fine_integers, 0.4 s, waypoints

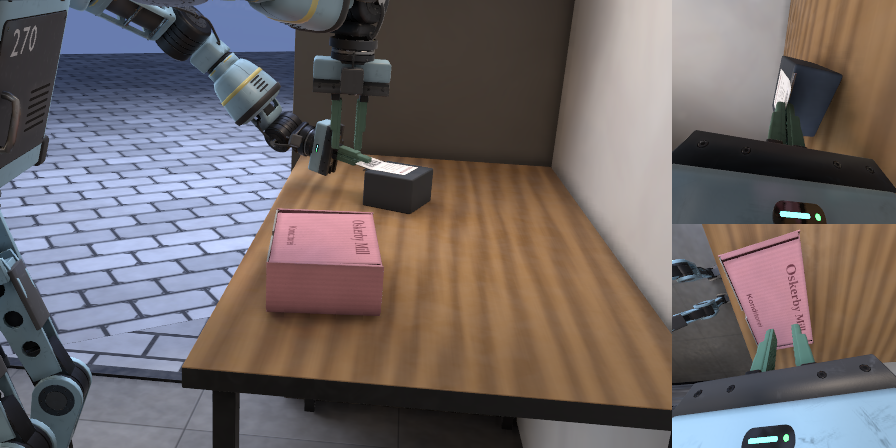R 582 -76 229, -2 0 -100, 100 1 -2, 22. L 636 401 81, 86 -47 -17, -15 8 -99, 0. Base. Camera 548 -1223 480, 2 95 -32, 100 0 5
58157,-7588,22907,-22039,-22190,113,2227,63612,40139,8068,-10187,17208,-14506,17,0,0,0

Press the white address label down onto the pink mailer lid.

58171,-7584,22955,-22042,-22196,114,2227,61395,41354,9082,-10233,17309,-14414,41,14,-3,-8
